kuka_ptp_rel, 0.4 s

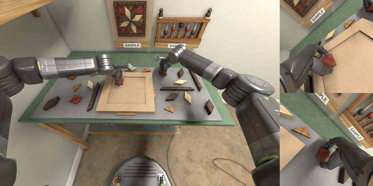R joints 81 25 -81 62 57 -56 37, 689 -154 32, 0 0 -100, 99 11 0, 58, tips 15 10 125, 24 83 126, 6 83 125, -10 40 66, -21 39 59. L joints 98 35 -107 96 54 -60 76, 580 137 50, 0 -1 -100, -100 -1 0, 46, tips 16 -15 125, 24 -77 126, 6 -77 125, -10 -41 61, -22 -40 55. Torso joints 254. Base. Head 1 47. Camera 110 1 517, 62 1 -78, 1 -100 0

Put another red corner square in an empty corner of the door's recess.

R: PTP_REL {A1 -0.21, A2 -0.21, A3 0.02, A4 -0.42, A5 -0.07, A6 0.26, A7 -0.14}
R: GRIP(50.8)
R: SET_thumb({thumb_x -0.1, thumb_y 5.3, thumb_z 0.0})
R: SET_index({index_x -0.1, index_y -5.2, index_z 0.0})
R: SET_middle({middle_x 0.1, middle_y -4.8, middle_z 0.7})
L: PTP_REL {A1 -0.15, A2 -0.12, A3 0.01, A4 -0.27, A5 -0.03, A6 0.12, A7 -0.08}
L: GRIP(31.3)
L: SET_thumb({thumb_x -0.3, thumb_y 3.1, thumb_z 0.3})
L: SET_index({index_x 0.1, index_y -1.2, index_z 0.2})
L: SET_middle({middle_x 0.1, middle_y -1.1, middle_z -0.1})
